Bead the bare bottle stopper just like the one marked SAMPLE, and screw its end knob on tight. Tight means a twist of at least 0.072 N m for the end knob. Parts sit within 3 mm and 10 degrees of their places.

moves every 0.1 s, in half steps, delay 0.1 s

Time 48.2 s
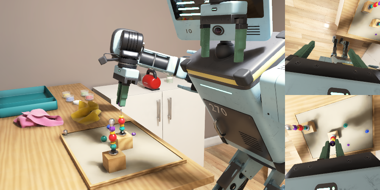C514 R480568486479597490457500590018e480531566 L549523423500600500456500590110e617491398

R500510500
R500510500
R500512500
R500512500
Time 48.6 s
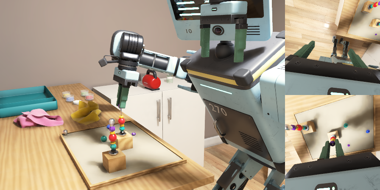C514 R480570486479597490457500590018e480533567 L549523423500600500456500590110e617491398

R500512500
R500510500
R500510500
R500510500
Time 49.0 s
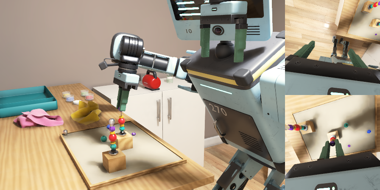C514 R480573486480597490457500590018e480534567 L549523423500600500456500590110e617491398

R500510500
R500512500
R500512500
R500512500500500500514
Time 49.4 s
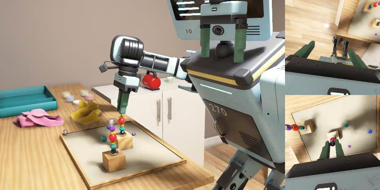C514 R480575486479597490457500590018e479535567 L549523423500600500456500590110e617491398

R500508500
hold
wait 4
L501500498
L504498495500498500500
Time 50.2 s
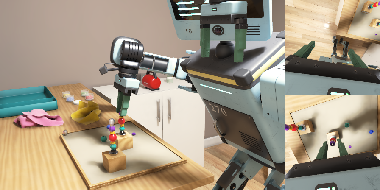C514 R480576486479597490457500590032e479536567 L549523423500600500456500590110e617492398

L507498490499496502500
L511498485501494503500e520502500
L513498479501492503500e524502499
L516496477500490504500e528504497
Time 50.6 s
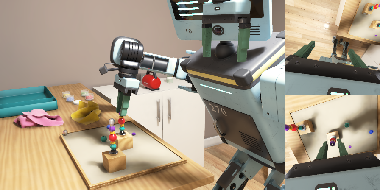C514 R480576486479597490457500590032e479536567 L550523421499600500453499588110e621492398

L520496474500488504500e532508496
L524496469500486504500e536510496
L527498466500486504500e541512496
L531498463502484505500e544516493
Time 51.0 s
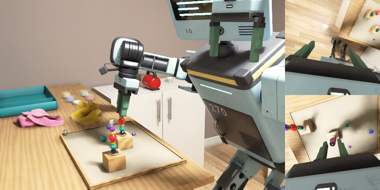C514 R480576486480597490457500590032e479536567 L555522415495600500445497584110e629494397

L534502460503482508500e547520492
L537504459503482508500e550524491
L539506460506482507500e550528491
L539510460508484508500e550532491
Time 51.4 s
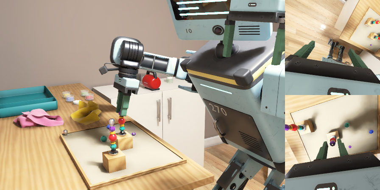C514 R480576486479597490457500590032e479536567 L563523406490599502435492575110e640500395

L541514461508484508500e550538491
L540518463510484507500e546542489
L537524464510484507500e545546486
L536528467512486507500e541552485
